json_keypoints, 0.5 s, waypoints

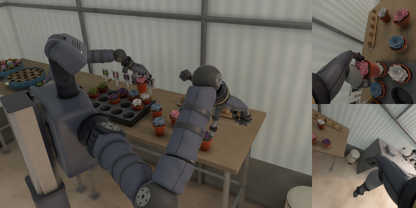R 364 -450 389, 0 0 -100, 100 0 0, 96, tips 15 -12 123, 21 106 124, 4 106 125, -13 107 122, -28 104 102. L 586 373 184, 13 24 -96, -88 47 -1, 62, tips 15 -8 124, 23 -85 125, 6 -86 125, -10 -43 56, -22 -42 51. Base. Camera -200 -906 875, 50 72 -49, 80 -59 -6
{"right": {"points": [364.4, -450.5, 508.9, 306.3, -450.5, 389.0, 422.3, -450.5, 388.9], "thumb": [14.9, -12.1, 123.1], "index": [21.1, 105.7, 124.2], "middle": [4.0, 106.3, 125.3], "ring": [-12.5, 106.7, 121.6], "little": [-28.2, 104.4, 102.2]}, "left": {"points": [570.0, 343.5, 299.2, 549.8, 391.9, 183.6, 622.6, 353.4, 184.1], "thumb": [15.3, -7.9, 124.1], "index": [23.4, -84.7, 125.4], "middle": [6.0, -85.8, 125.1], "ring": [-10.0, -42.6, 55.8], "little": [-21.9, -42.3, 50.9]}, "base": [0.0, 0.0, 0.000]}

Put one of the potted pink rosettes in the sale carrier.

{"right": {"points": [364.2, -450.7, 508.9, 306.1, -450.6, 388.9, 422.1, -450.7, 388.9], "thumb": [14.9, -12.0, 123.1]}, "left": {"points": [505.6, 530.5, 298.7, 492.0, 576.2, 183.5, 551.7, 544.6, 183.7], "thumb": [15.3, -21.5, 123.3], "index": [22.8, -78.2, 125.3], "middle": [6.0, -78.0, 124.1], "ring": [-10.5, -42.2, 56.5], "little": [-21.2, -41.5, 51.6]}}
